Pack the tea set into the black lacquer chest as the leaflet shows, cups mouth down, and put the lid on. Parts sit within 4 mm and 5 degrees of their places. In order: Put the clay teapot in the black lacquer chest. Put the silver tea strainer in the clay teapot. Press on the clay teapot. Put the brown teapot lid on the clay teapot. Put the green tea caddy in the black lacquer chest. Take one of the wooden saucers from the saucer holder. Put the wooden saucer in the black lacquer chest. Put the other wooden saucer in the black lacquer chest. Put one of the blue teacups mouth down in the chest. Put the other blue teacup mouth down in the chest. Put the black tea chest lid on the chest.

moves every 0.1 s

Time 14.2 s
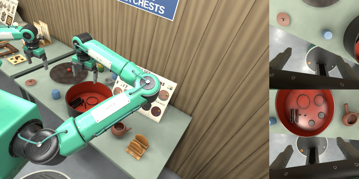C541 R453654432500600499594499466110e526610375 L371673472500600500594500465110e281628454

R500499499 L500499499
B504499496
B514498484
B526496469
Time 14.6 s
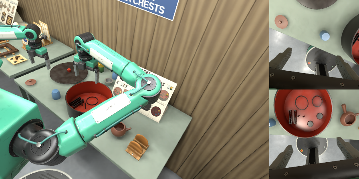C541 R455653432501600500593499464110e528610374 L375672474500600500593500463110e285628458

R504502502 B536493457
B544491449
B547491446
B544491448
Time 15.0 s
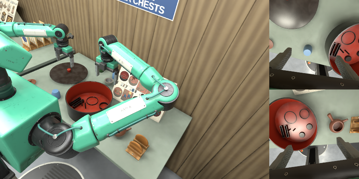C541 R484654437500600499586499449110e542610368 L411673492500600500586500448110e315628486

B538492455
B528495467
B515497481
hold
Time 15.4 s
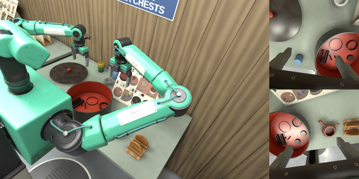C541 R498654436500600499581500442110e552610362 L430673497499600500581500441110e338628502

hold
hold
hold
hold
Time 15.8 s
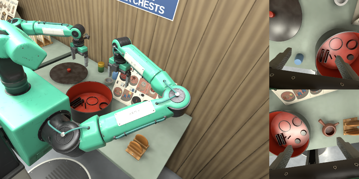C541 R497653436500600499581499442110e552610362 L430673496500600500581500441110e338628502

hold
hold
hold
hold
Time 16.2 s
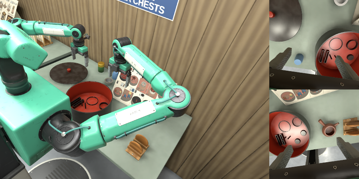C541 R497653436500600499581499442110e552610362 L429672496500600500581500441110e338628502

hold
R502508491 L489501501
R505517481500501500500 L477502503
R507524472 L465502504
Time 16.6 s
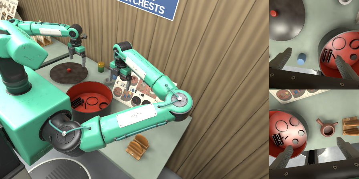C541 R499659431500600499581499441110e554612358 L423673497500600500581500441110e333629501

R509529466501501500500 L458503506
R510533463 L454505507
R510534464500502500500e509519464 L453505507
R509536468e507520468 L453505508
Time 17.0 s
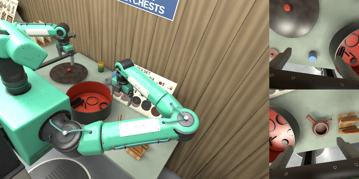C541 R504673416500600500580500440110e559621343 L403676500500600500581500441110e314633494

R507540473500501500500e505521473 L455505508
R505545481 L461507506
R503547488 L469509504
R502548493 L480510503
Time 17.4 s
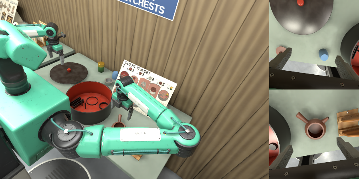C541 R506693409500600500580500439110e562631335 L388679502500600500581500441110e299637485

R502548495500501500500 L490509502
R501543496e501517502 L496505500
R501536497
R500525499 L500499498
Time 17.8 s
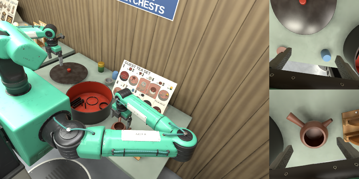C541 R506711408500600500579500439110e562639335 L386681503500600500581500441110e297639483

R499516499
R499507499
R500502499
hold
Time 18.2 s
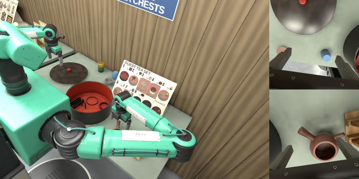C541 R506714408500600500579500439110e562641335 L386681502500600500581500441110e297639483

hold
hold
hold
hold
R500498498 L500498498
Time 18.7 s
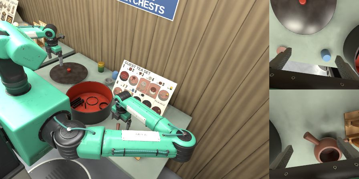C541 R506714408500600500579500439110e562641335 L386681502500600500581500441110e297639483

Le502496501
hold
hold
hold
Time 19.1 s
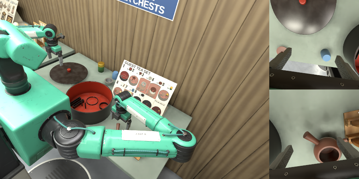C541 R506714408500600500579500439110e562641335 L386681502500600500581500441110e297638483

R498498491
R497496481
R495494471
R494493467
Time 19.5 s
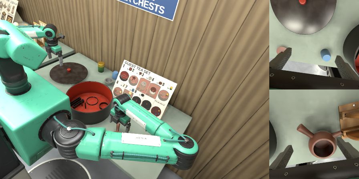C541 R505712399500600500579500439110e562641328 L386681502500600500581500441110e297638483

R495496469500501500500
R496501475
R498506485
R499507493
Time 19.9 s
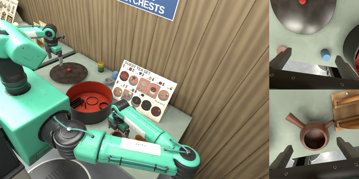C541 R504713390500600500579500438110e561642318 L386681502500600500581500441110e297638483

R499505497
hold
hold
R500499499
R500501500
